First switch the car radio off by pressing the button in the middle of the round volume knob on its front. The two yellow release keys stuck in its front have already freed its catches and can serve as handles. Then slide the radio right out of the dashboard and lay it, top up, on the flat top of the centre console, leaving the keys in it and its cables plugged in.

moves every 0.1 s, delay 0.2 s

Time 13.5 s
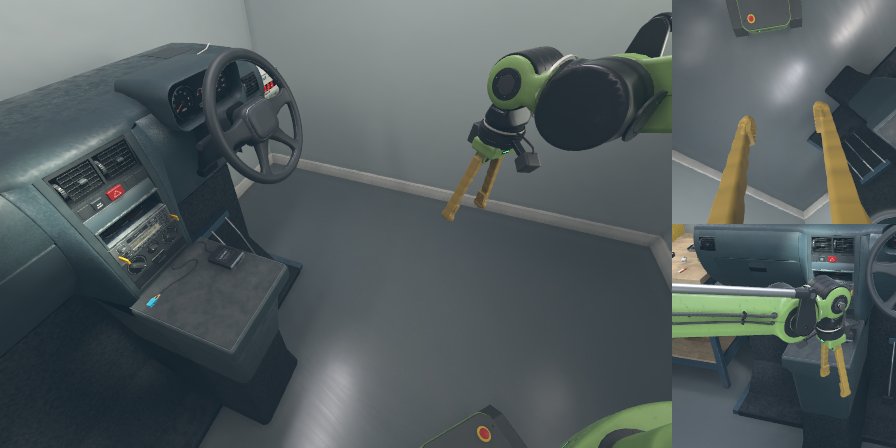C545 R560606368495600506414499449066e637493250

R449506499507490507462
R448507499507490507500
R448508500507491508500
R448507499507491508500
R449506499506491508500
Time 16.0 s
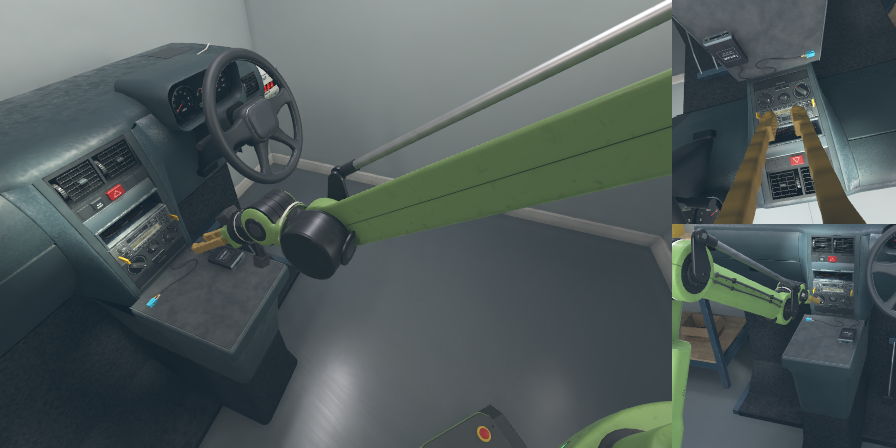C545 R416628363423557530462497408019e570515288

R449506500505498509500
R452506499505498508500
R458506499504498507500
R467504500503498506500
R474502499503499504500
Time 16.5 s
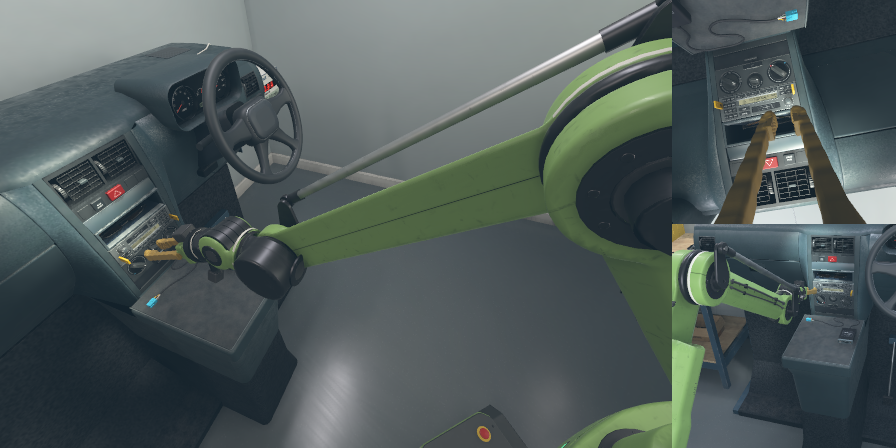C545 R389632362415542530466499406019e553530291

R485500499502500503500
R495499499
hold
hold
hold
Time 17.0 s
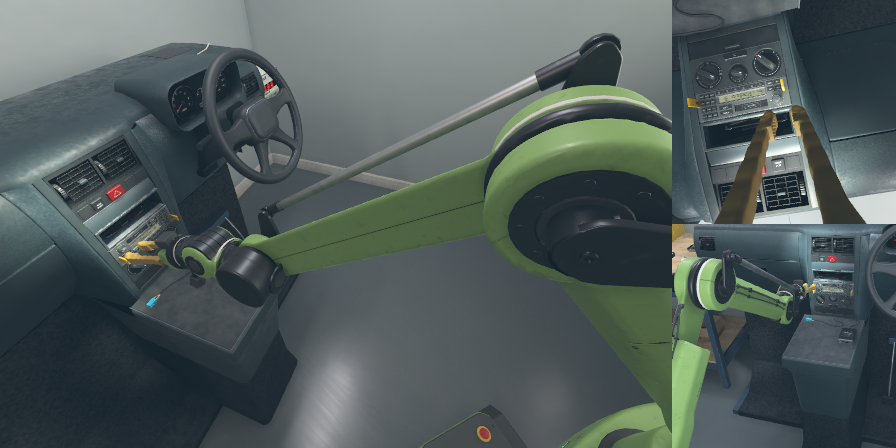C545 R381633361412537531467500406019e548535292

hold
hold
R501498498
hold
hold
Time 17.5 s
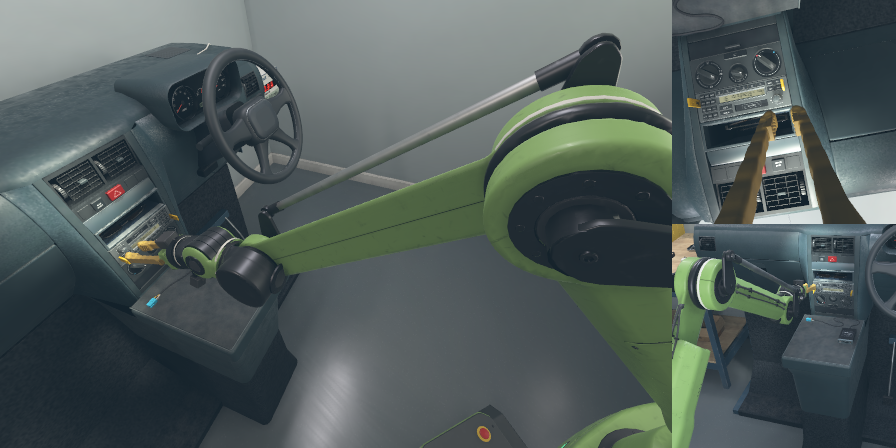C545 R381633361412537531467500406019e548535292

hold
R496504500
R491511502
R484518504
R481520504
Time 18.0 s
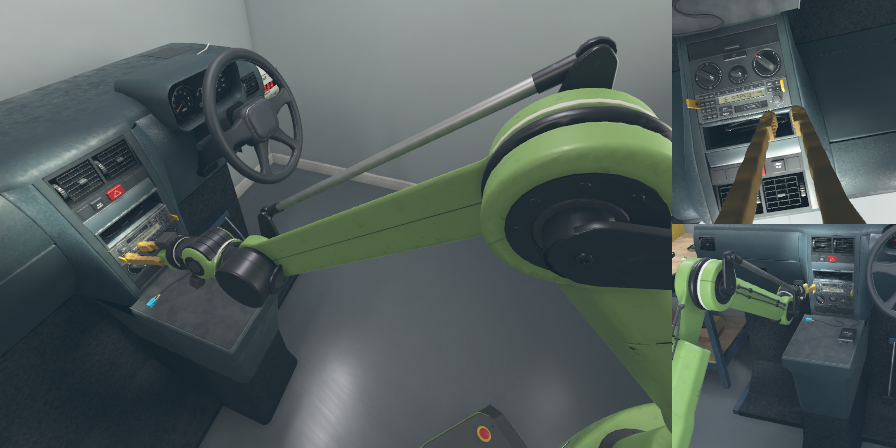C545 R379636362412537531467500406019e546537293

R480517505
R481512505
R484507504
R487503503
R491500502
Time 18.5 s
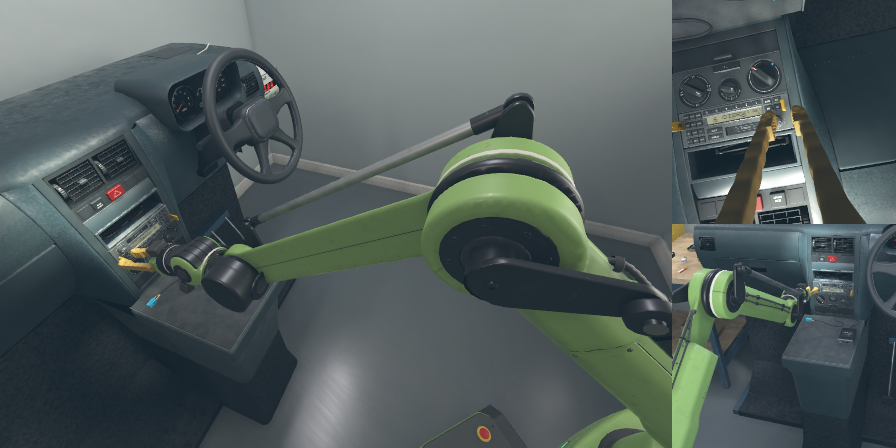C545 R369644365412537531467500406019e538548295

R495499501
R497498500
R497498501
R496499500
R497499500
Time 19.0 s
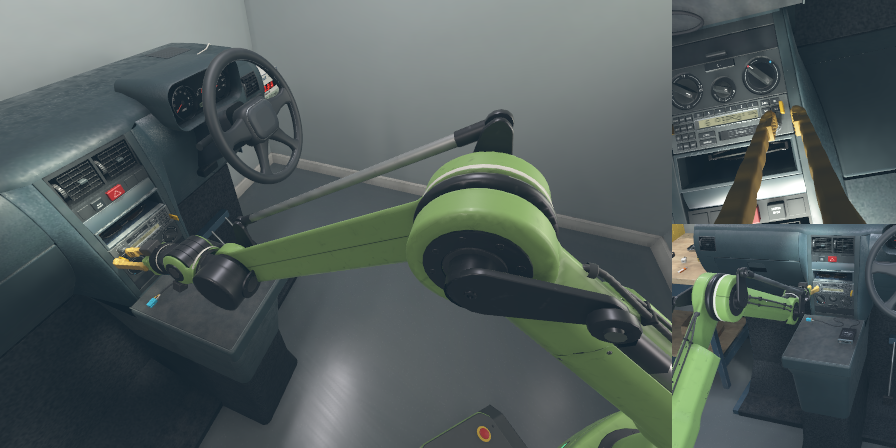C545 R365645366412537531467500406019e536551296

hold
R498499500
hold
hold
R503499498
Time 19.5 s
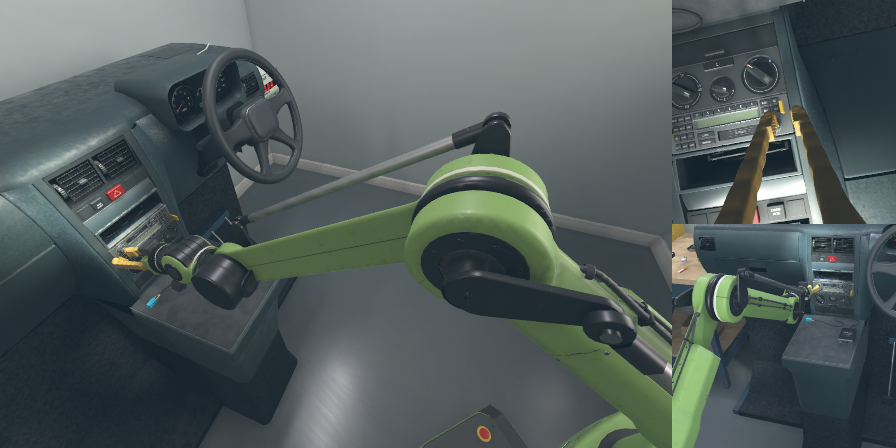C545 R365644366413537531467500406019e536551296

R507500496
R505505497
R500510499
R495509502
R492503502
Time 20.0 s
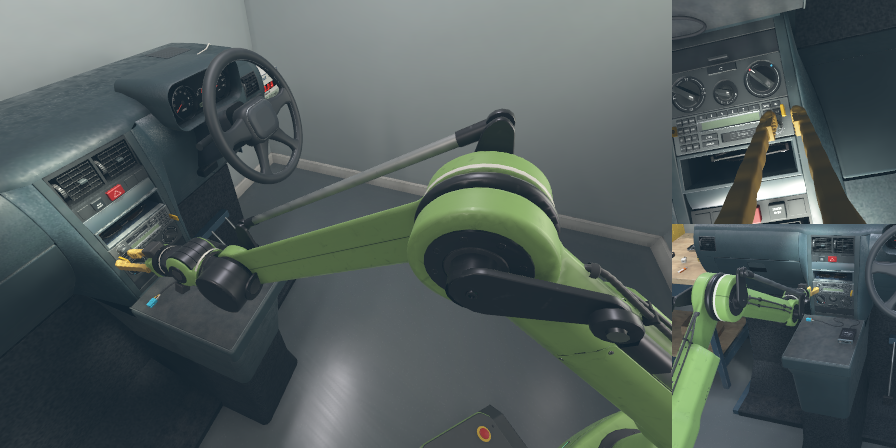C545 R366647365412537531467500406019e536552296

R492501502
R495500501
R498498500
hold
R500499499500500500481
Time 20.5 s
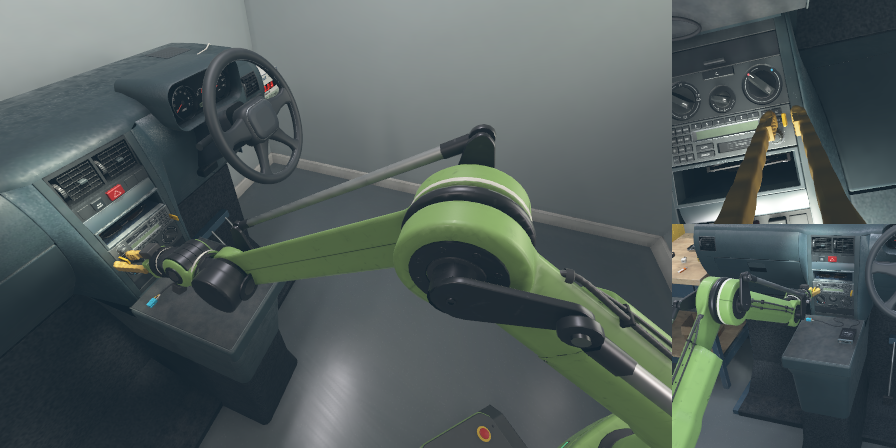C545 R363648367412537531467500406019e534555297

hold
hold
hold
hold
hold
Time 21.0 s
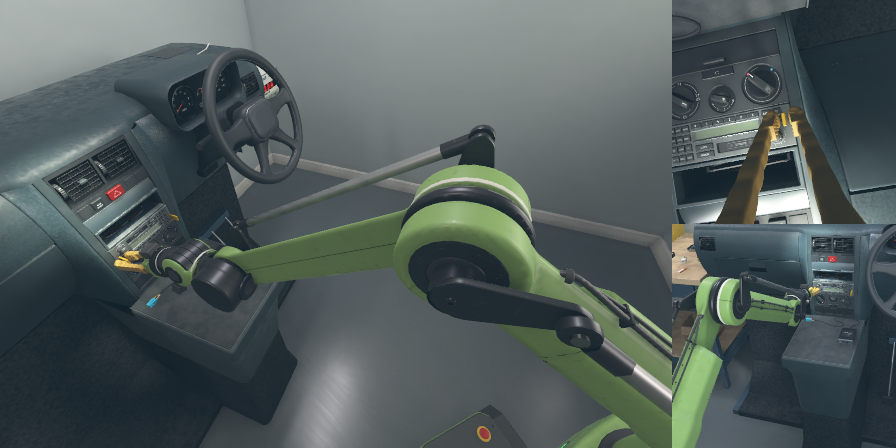C545 R363648367412537531467500406005e534555297

hold
hold
hold
hold
R504498497
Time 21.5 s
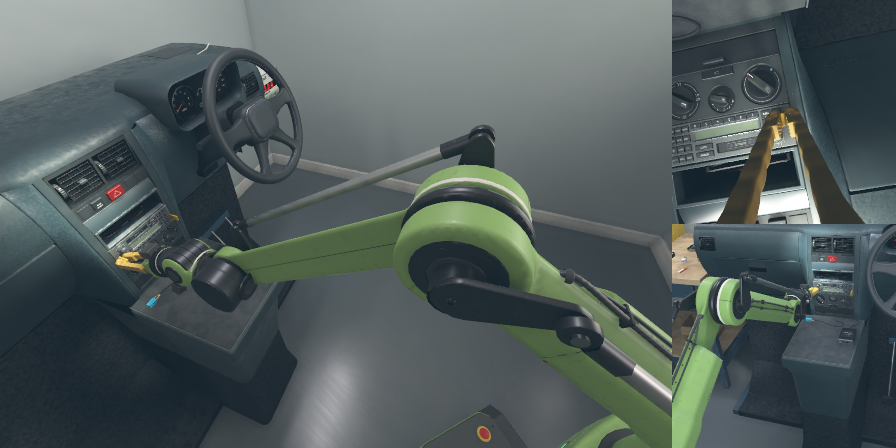C545 R363648367412537531467500406003e534555297

R509498495
R516498492
R521498489
R527498487
R529498486
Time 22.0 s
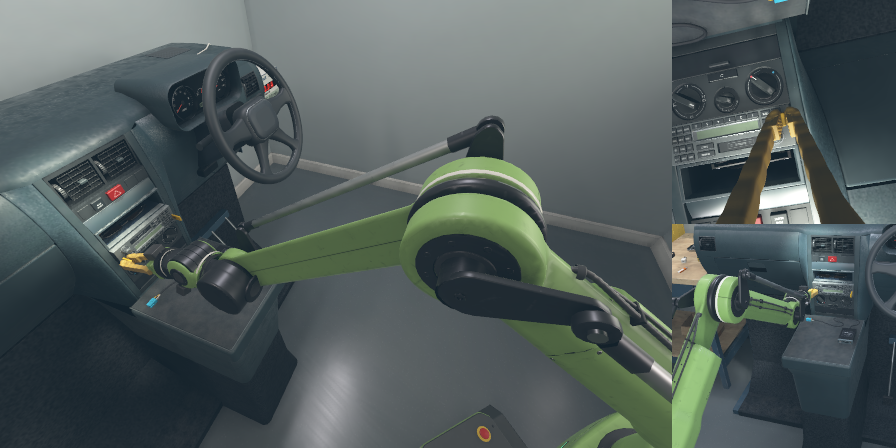C545 R368649365412537531467500406003e536551296

R524498488
R518498490
R511498494
R505498496
hold
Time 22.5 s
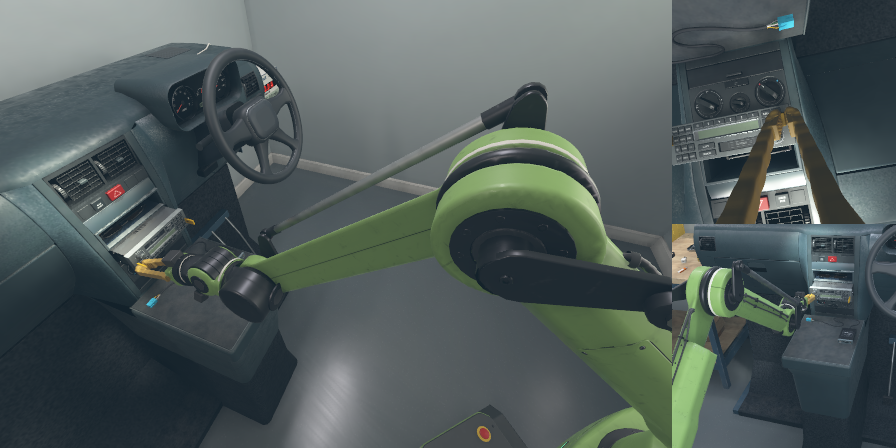C545 R379649361412537531467500406003e541544295

hold
R502498497500500500513
hold
hold
hold
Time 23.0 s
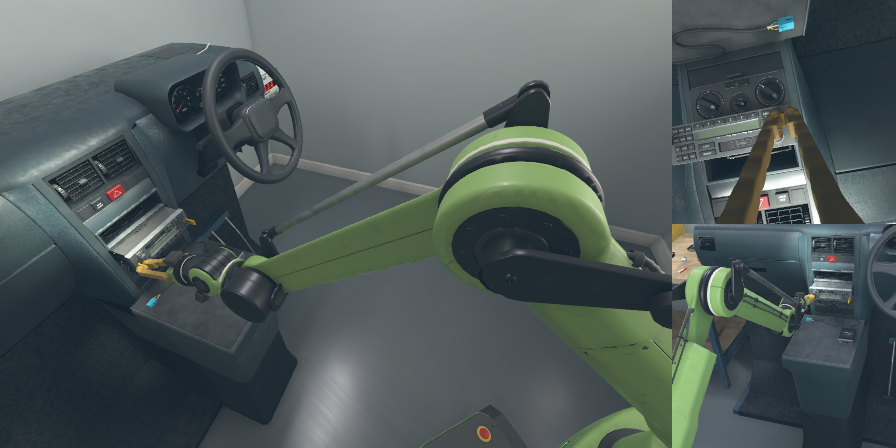C545 R379649361412537531467500406005e541544295

hold
hold
R501499499498501501540
R502499498493501503540
R504498497489501505540
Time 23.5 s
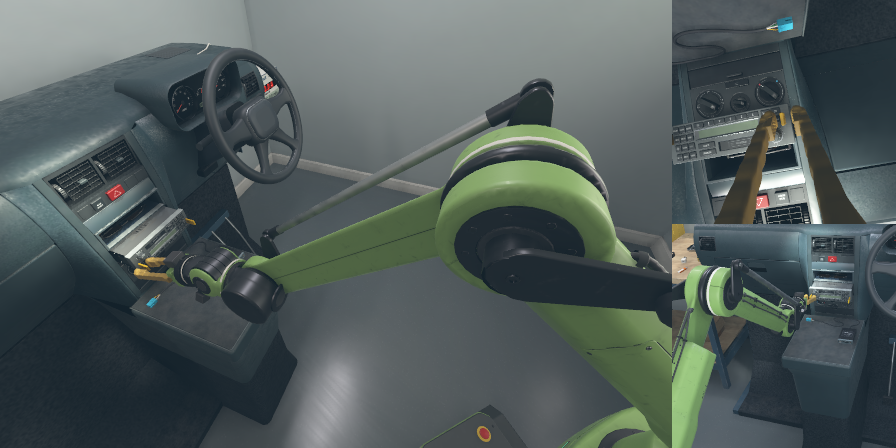C545 R379648361412537531466498406023e541543295

R509498497486501507540
R511498498484501508538
R512498501483501509500
R511498503483501509500
R511498507483501508500
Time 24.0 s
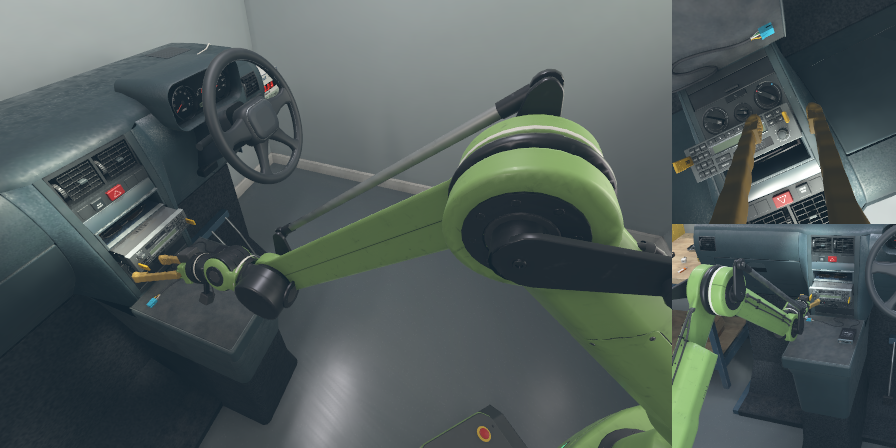C545 R384648361409534523466468411067e543542297

R509498510483501508500
R507498512482501509500
R506498513483501509500
R505497513483501508500
R505497513483501508500
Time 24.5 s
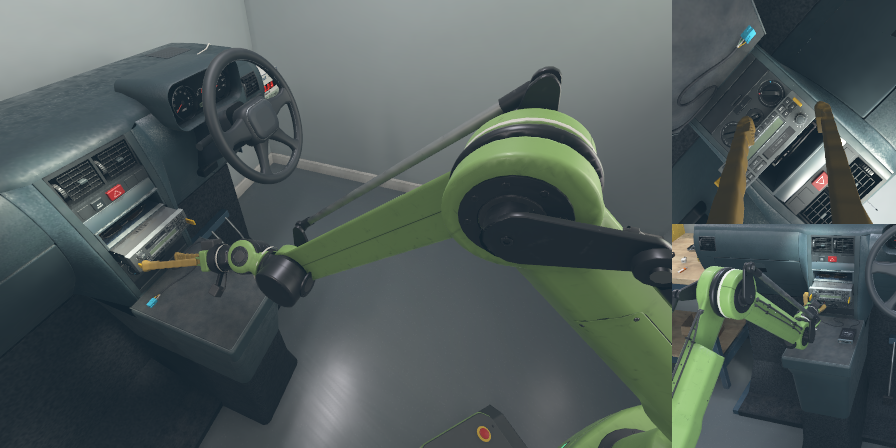C545 R388648367405526515472436429078e545544304

R504497513483501509500
R502498514483501509500
R500498514483501508500
R498497512484501508500
R496497511484501509500
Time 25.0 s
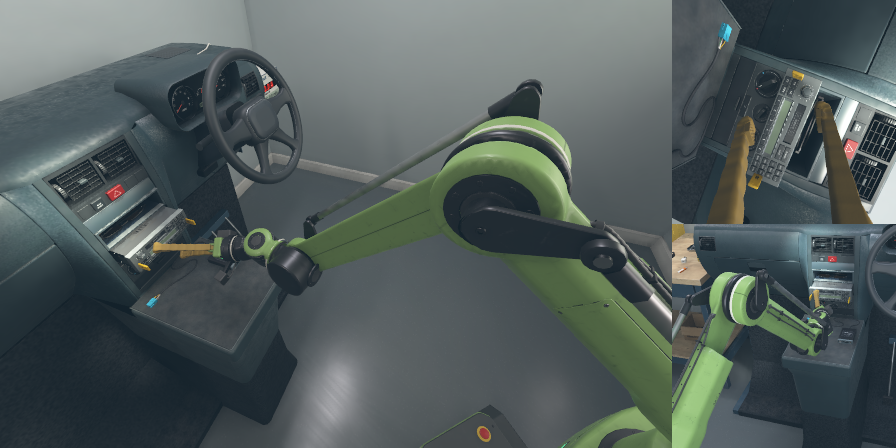C545 R389647376402516510481412456078e545549311

R493498511483502509500
R490498510483502509500
R487498508484501508500
R484498508485501508500
R482498507488501506500
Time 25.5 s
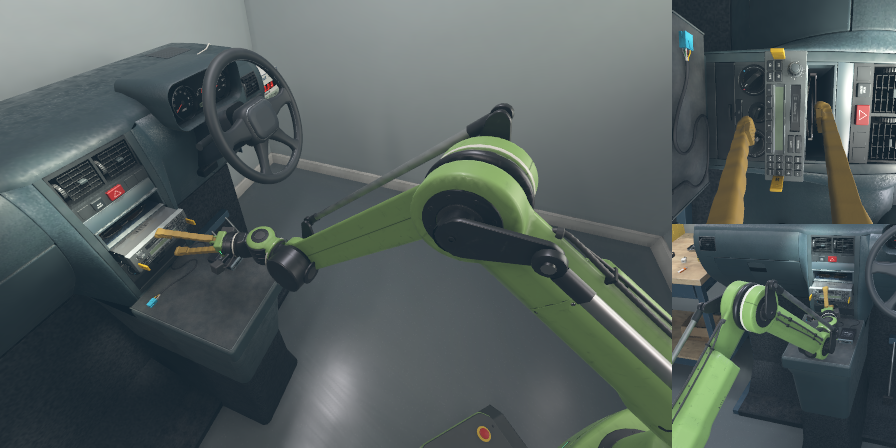C545 R384646382400505509494401487078e541558315

R483499506493501504500
R485498505497501502500
R489499503
R494498502
hold
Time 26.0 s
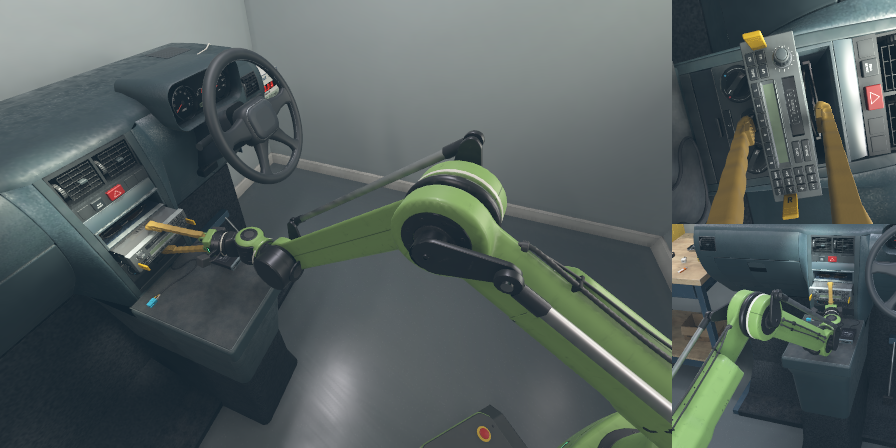C545 R375646385400500510500400500078e537566316

hold
R500499499
hold
hold
R501498499500500500460
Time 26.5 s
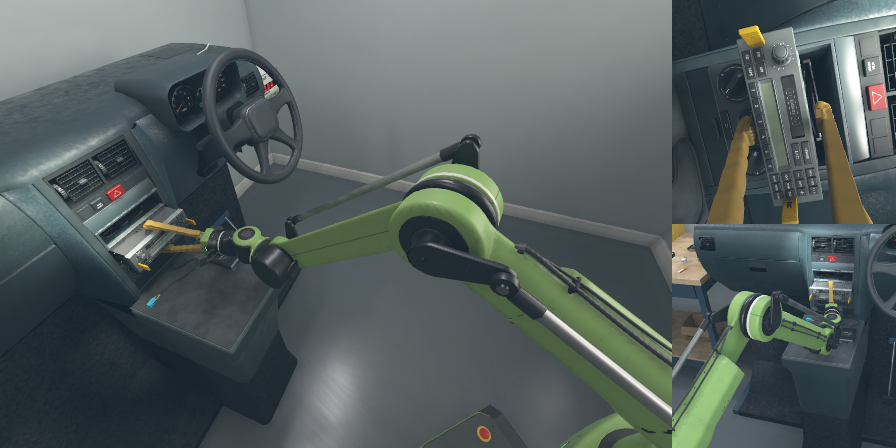C545 R375646385400500510500400500078e537567316

R500499499500500500460
R500499499500500500460
R500499499500500500460
R501498499500500500460
R501498499500500500490
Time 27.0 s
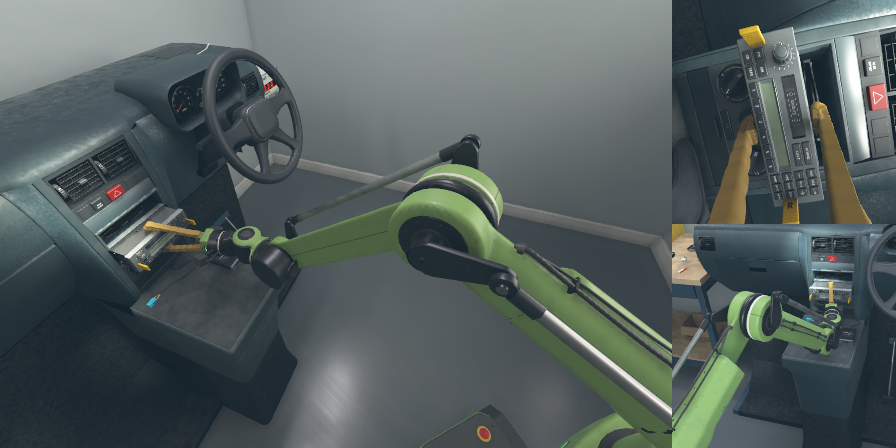C545 R375646385400500510500400500064e537567316

R501498499500500500490
R501498499500500500490
hold
R506498497
R512498494
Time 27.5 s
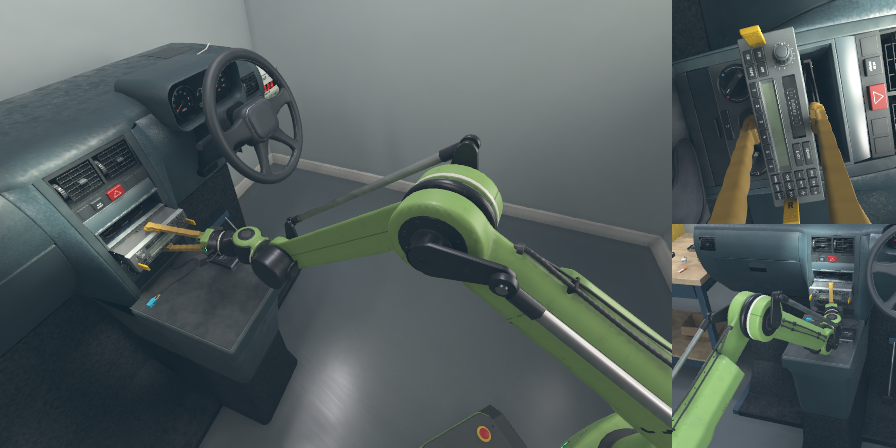C545 R375646385400500510500400500063e537567316

R521497491
R527497489
R529496488
R528496488
R530494487
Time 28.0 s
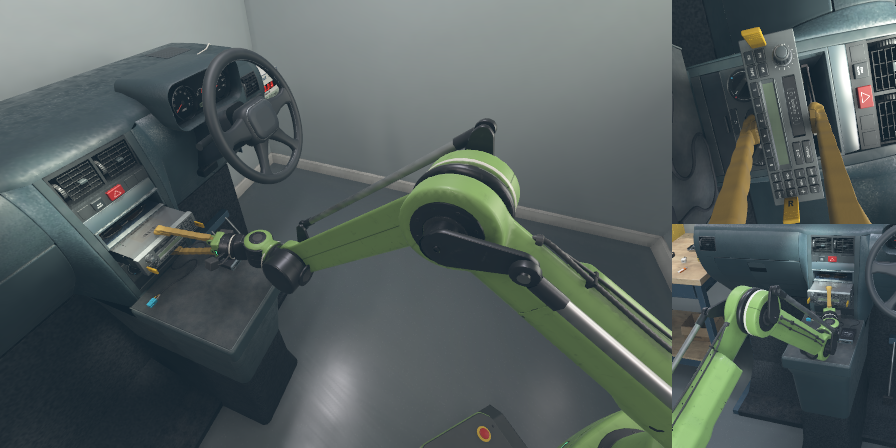C545 R385646381401500510500400500062e541559315

R531492487501500500490
R531490487
R531490487
R532493486500499499490
R533494486500499500490
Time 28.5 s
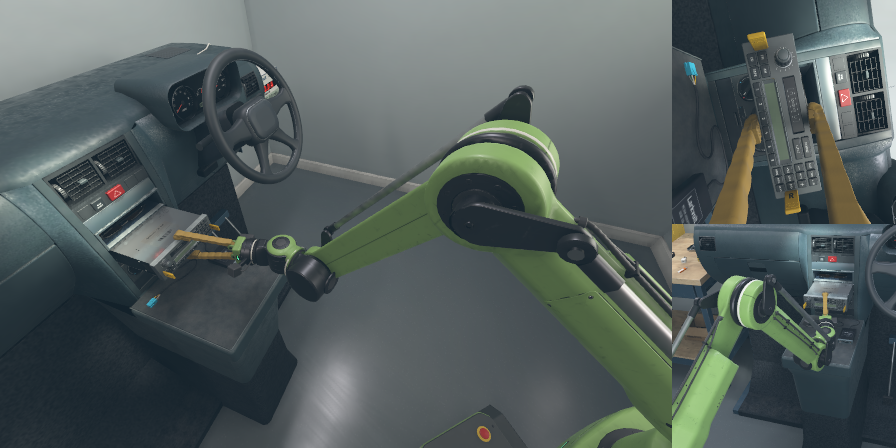C545 R401644376401500510500400500059e547549314

R534495485500499500490
R534497483
R533501480501498501500
R531504480501497502500
R526505483501497501500
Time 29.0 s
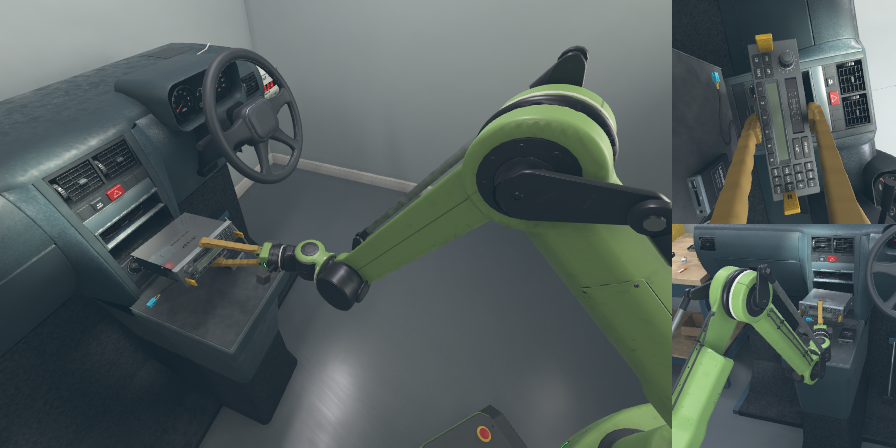C545 R420644368400501509499400501058e554540312

R520506486
R511502492502498501500
hold
hold
hold
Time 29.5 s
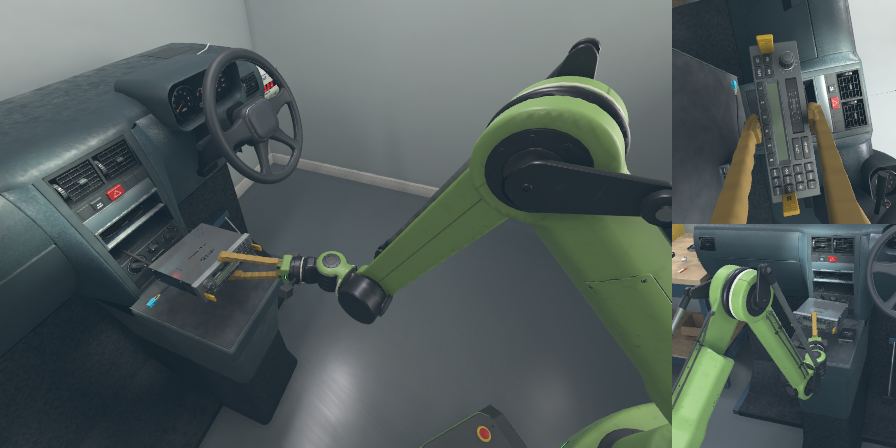C545 R429648363400501506499400501058e555539313

R510502491501499502500
R519508483501498502500
R521516481501497501500
R517522482501496501500
R511525484
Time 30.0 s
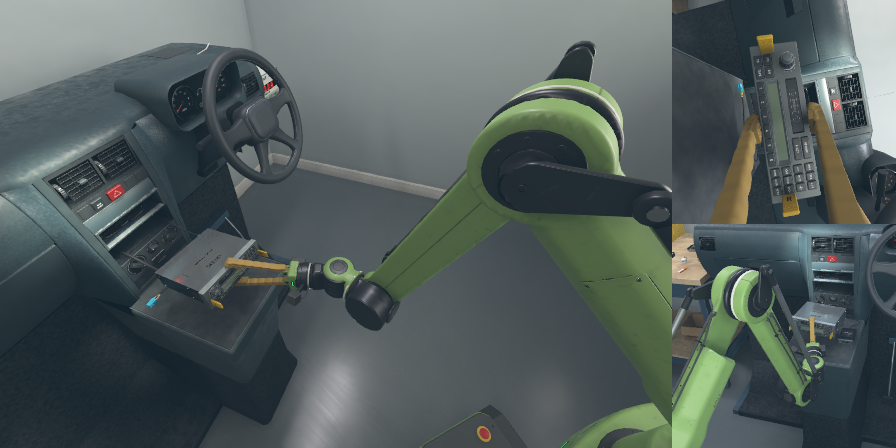C545 R435653358400501504499400501058e554541315

R506525484501497500500
R501519485501496499500
R497512487
R489502486501497499500
R482494485501496499500
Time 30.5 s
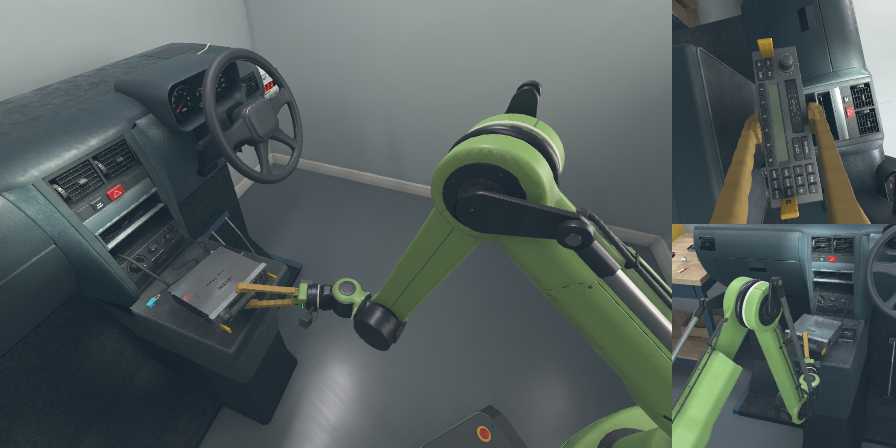C545 R437666351400499500501400501058e547552318

R477493487501496500500
R475497492502497501500
R477502497502497501500
R482505501501496502500
R486508503501497502500
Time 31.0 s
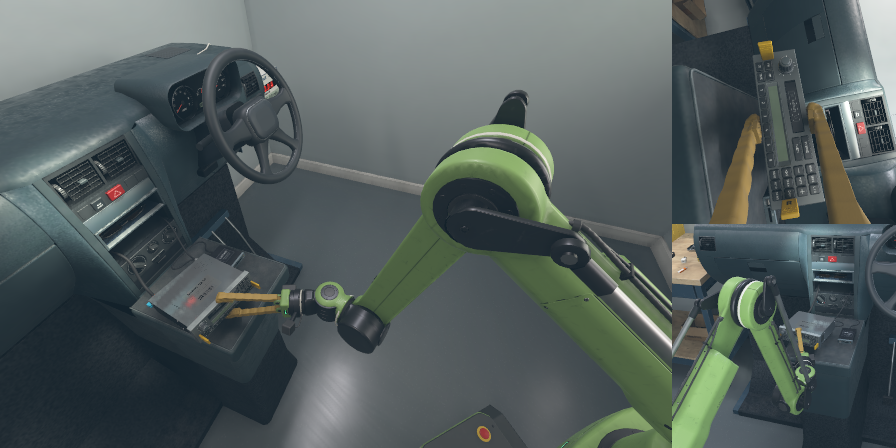C545 R425666345400501494498400501058e544553314

R491510502502497502500
R496508501502497501500
R498505503501497500500
R500501506500498498500
R501499510500499496500
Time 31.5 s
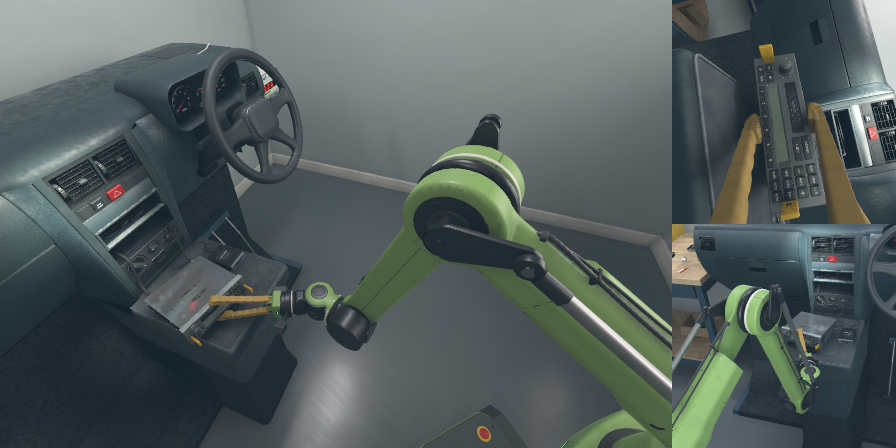C545 R421672347401500490500400501058e541561317

R501498514499499495500
R501498516499499493500
R500498514499501492500
R500498509499501492500
R499500505500501494500
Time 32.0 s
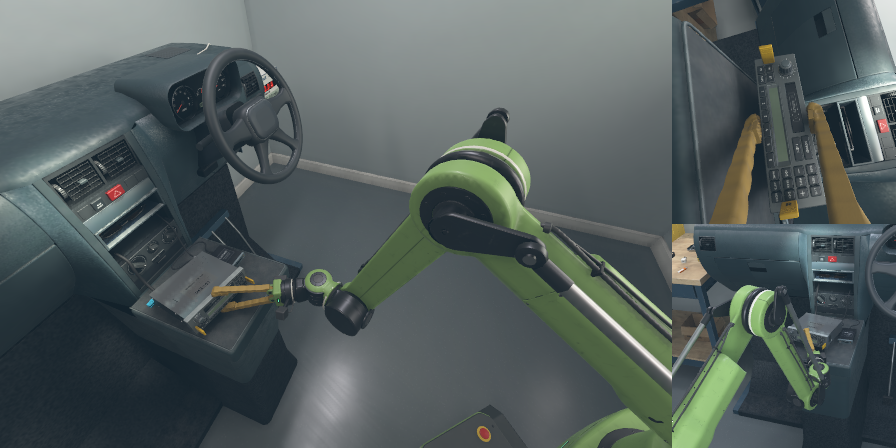C545 R420672355401507488493400504058e544558320

R500499501
hold
R500498499501500498500
R500499499500500497510
hold
